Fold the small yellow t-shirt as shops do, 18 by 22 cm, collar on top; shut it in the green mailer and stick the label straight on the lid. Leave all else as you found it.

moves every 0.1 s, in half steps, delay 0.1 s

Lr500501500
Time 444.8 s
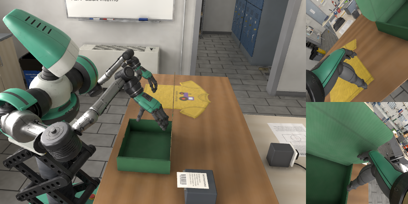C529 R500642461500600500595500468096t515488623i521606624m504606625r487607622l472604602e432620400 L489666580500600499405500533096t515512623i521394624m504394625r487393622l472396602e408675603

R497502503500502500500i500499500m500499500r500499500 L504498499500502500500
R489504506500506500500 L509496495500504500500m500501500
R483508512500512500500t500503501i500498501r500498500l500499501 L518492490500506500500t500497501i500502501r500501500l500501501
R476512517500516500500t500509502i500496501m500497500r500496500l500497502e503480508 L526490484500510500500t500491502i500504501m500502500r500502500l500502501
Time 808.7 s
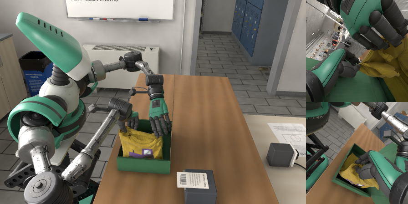C529 R473652459500600506508494599000t512551618i521560626m504560626r487553622l472554609e436632363 L507653456524594476512522597000t517451620i522440626m504445625r488450622l472448609e474619570

R504516554481500500500 L502520554483500500500e465540557
R504516549485500501500 L503518550485500499500e463534551
R504518547487500500500 L504520547487500498500
R504518547489500500500 L504518547487500498500
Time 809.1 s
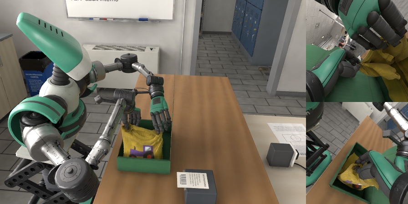C529 R474656470498600492508508599000t512551618i521560626m504560626r487553622l472554609e451631373 L507657467524590464512534593000t517451620i522440626m504445625r488450622l472448609e467627583

R502520548489500500500 L501522546489500498500
R503520545487500500500 L503524545489498498500
R502522544487500500500 L503524545489498498500
R502524544490500501500 L502526544487500498500
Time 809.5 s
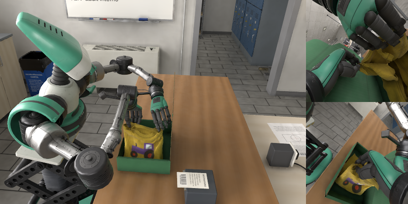C529 R475660480498599483508517598000t512551618i521560626m504560626r487553622l472554609e460630384 L508661476526586456512542590000t517451620i522440626m504445625r488450622l472448609e459633591

R502526542490500501500 L502528542489500498500
R503528539489500500500 L503530539489500500500
R502528537491500499500 L503530539489500500500
R502532537492500501500e520496544 L502534537489500500500
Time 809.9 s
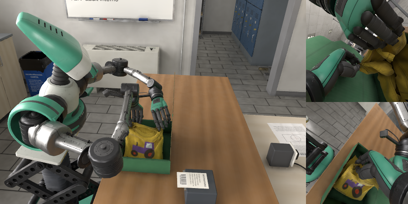C529 R475666488497597475508525596000t512551618i521560626m504560626r487553622l472554609e466630395 L509667484527582449512550586000t517451620i522440626m504445625r488450622l472448609e451638596

R502534535490500501500 L502536535490498497500
R502532531492500501500 L502534531490498497500
R501526527494500500500 L500528525493500498500
R500522519496500499500 L500522519496500499500
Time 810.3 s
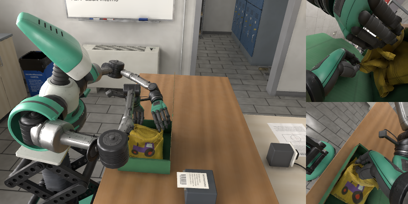C529 R476673495496595468508532594000t512551618i521560626m504560626r487553622l472554609e470630404 L510673491529577443512556582000t517451620i522440626m504445625r488450622l472448609e445642599

R500516513496500499500 L500516513496500501500
R500508506
hold
hold
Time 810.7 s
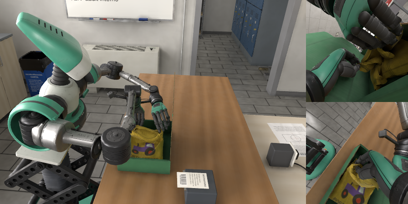C529 R476676498496594465508535593000t512551618i521560626m504560626r487553622l472554609e471630408 L510677494529576441512558580000t517451620i522440626m504445625r488450622l472448609e442644600

hold
L500500500
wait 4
R501502502502500499500 L501500502502500499500
R500502506504500499500 L502502506506500500500e504486501
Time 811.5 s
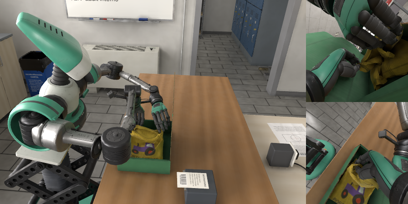C529 R476676498496594466508534594000t512551618i521560626m504560626r487553622l472554609e471630408 L510677494528576441512558581000t517451620i522440626m504445625r488450622l472448609e443644600

R501504508506500500500 L501504508511500500500
R501508510508500499500 L501506510515500499500
R502512512510500499500 L502510512517500500500
R501514515513500500500 L503512516520500502500
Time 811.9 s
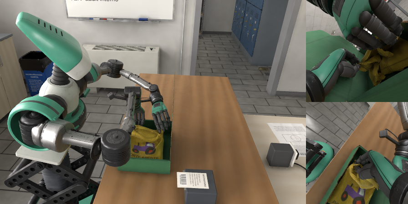C529 R476678500497595470508530595000t512551618i521560626m504560626r487553622l472554609e471632408 L510678496529580448512551585000t517451620i522440626m504445625r488450622l472448609e443642600

R501514515513500500500 L503514516522502503500
R501516515515500499500 L503514514522502501500
R503518514514500497500 L502516512521500499500
R502520512515500499500 L502520512521500499500
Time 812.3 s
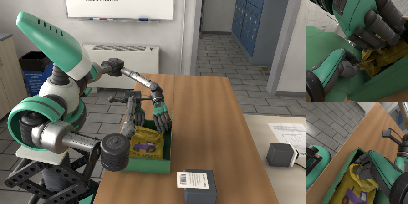C529 R477681504498598480509520598000t512551618i521560626m504560626r487553622l472554609e470635406 L511682500527587460513538592000t517451620i522440626m504445625r488450622l472448609e445639600

R501520510512500498500 L501518510519500500500
R500518506510500499500 L503516508516500499500
R500514506508500499500 L499512504512500498500
R499510504506500500500 L499510504508500499500
